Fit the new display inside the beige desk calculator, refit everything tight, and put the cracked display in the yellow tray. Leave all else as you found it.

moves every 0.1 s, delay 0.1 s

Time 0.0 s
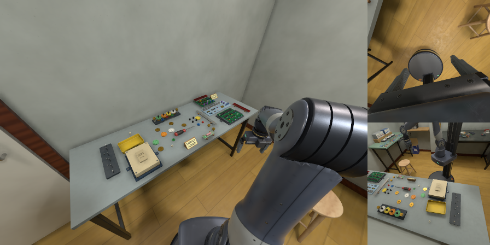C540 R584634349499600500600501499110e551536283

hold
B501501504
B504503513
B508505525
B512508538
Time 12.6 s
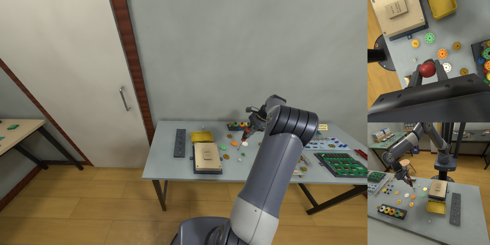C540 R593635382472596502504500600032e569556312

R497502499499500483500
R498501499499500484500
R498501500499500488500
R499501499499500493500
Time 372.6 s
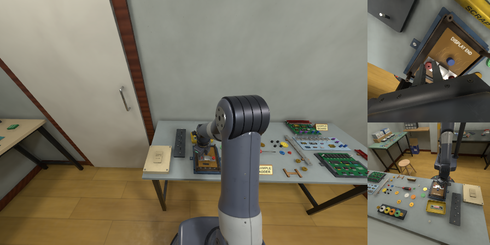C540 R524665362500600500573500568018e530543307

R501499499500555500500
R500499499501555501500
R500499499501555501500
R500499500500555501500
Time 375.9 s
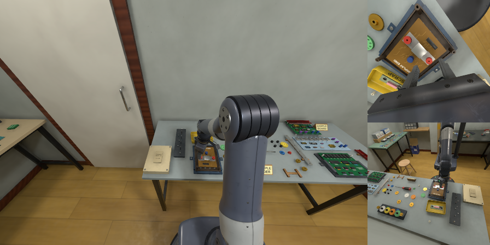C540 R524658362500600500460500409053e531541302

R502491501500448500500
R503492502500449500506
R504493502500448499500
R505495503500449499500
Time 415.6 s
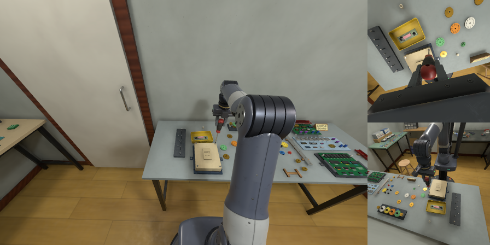C540 R551620386500600500600500504032e541542304

R499500499500442500500
R499499498500442500500
R500499498500443499500
R500499498501443499500
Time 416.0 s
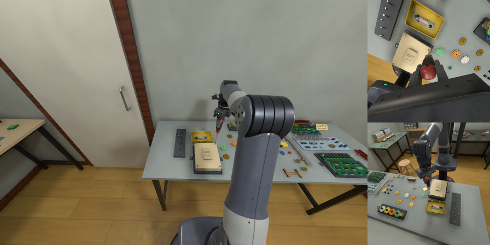C540 R551620386499600499562501579032e541542305

R500500498500445500500
R500501499500458500500
R500502499500475500500
R500505499500491500500
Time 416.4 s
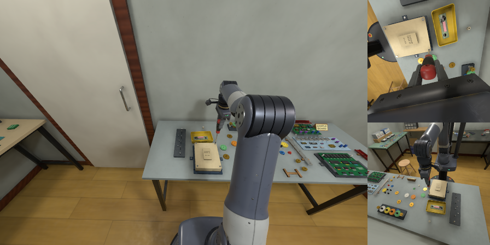C540 R550620386500600500489500599032e541542304

R500507499500505500500
R501505499500527500500
R501504500500547500500
R501504500500555501500
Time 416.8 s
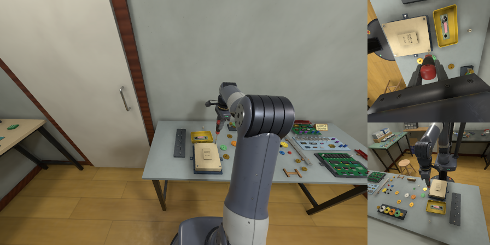C540 R550622386500600500498500600032e541542305

R501504500500557501500
R501504500500558500500
R501504500500558500500
R502504499500558501500
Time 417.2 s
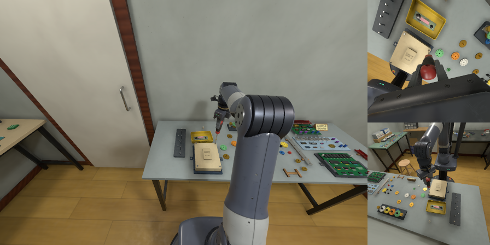C540 R551622386500600500574500568032e541543305

R502504499500558501500
R501504499500558501500
R501504499500557501500
R501504499500558501500
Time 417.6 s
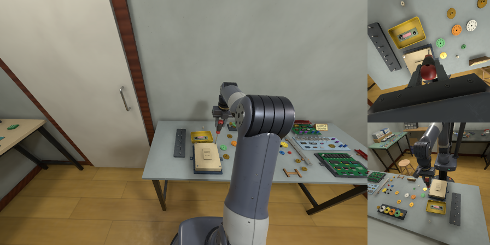C540 R551622386500600501599500488032e541543305

R501504498500558501500
R501504498500558501500
R501504498500558501500
R500504498500558501500
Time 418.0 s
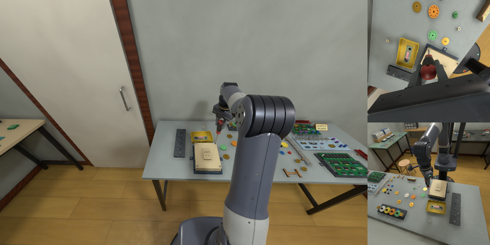C540 R552622386500600501555501417032e542542305

R500504498500558501500
R500503498500557501500
R499503498500557501500
R499503499500558501500
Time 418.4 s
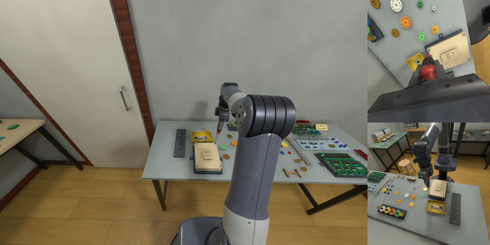C540 R552622386500600500472500404032e541542305

R499503499500558501500
R499503499500558501500
R499503499500553500500
R499503499500534500500
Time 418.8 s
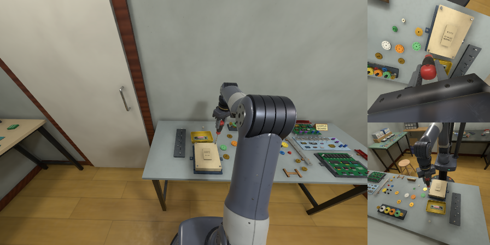C540 R551622385500600500409500459032e541542304

hold
hold
R500503499500501500500
hold
hold
